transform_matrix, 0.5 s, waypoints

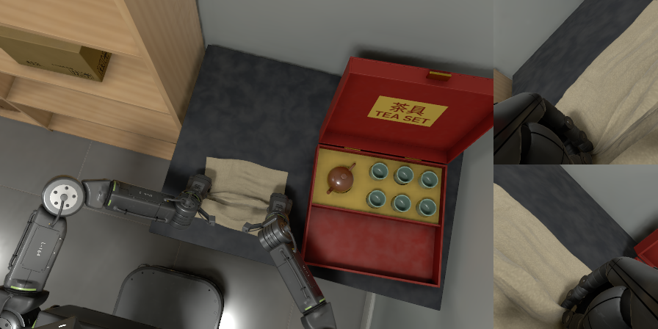R 514 -312 36, 1 0 -100, 100 2 1, 0, tips 15 39 102, 20 48 106, 4 45 104, -8 36 47, -18 35 43. L 515 -97 19, 1 0 -100, -100 8 -1, 0, tips 14 -32 103, 20 -42 105, 5 -45 104, -8 -37 47, -18 -35 43. Base. Camera 331 -269 1293, 23 5 -97, 24 -97 0
right matrix: -0.017 1.000 0.011 0.514 1.000 0.017 0.004 -0.312 0.003 0.011 -1.000 0.036; gripper: 0.000; thumb: 0.015 0.039 0.102; index: 0.020 0.048 0.106; middle: 0.004 0.045 0.104; ring: -0.008 0.036 0.047; little: -0.018 0.035 0.043
left matrix: -0.081 -0.997 0.014 0.515 -0.997 0.081 0.001 -0.097 -0.003 -0.014 -1.000 0.019; gripper: 0.000; thumb: 0.014 -0.032 0.103; index: 0.020 -0.042 0.105; middle: 0.005 -0.045 0.104; ring: -0.008 -0.037 0.047; little: -0.018 -0.035 0.043
base: 0.000 0.000 0.000

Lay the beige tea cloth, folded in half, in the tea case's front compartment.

right matrix: -0.018 1.000 -0.002 0.514 1.000 0.018 -0.002 -0.313 -0.002 -0.002 -1.000 0.036; thumb: 0.015 0.049 0.097; index: 0.018 0.038 0.102; middle: 0.004 0.040 0.101; ring: -0.008 0.035 0.047; little: -0.018 0.034 0.044
left matrix: -0.082 -0.997 0.010 0.515 -0.997 0.082 0.003 -0.097 -0.004 -0.010 -1.000 0.036; thumb: 0.015 -0.046 0.097; index: 0.018 -0.034 0.102; middle: 0.005 -0.040 0.101; little: -0.018 -0.034 0.043
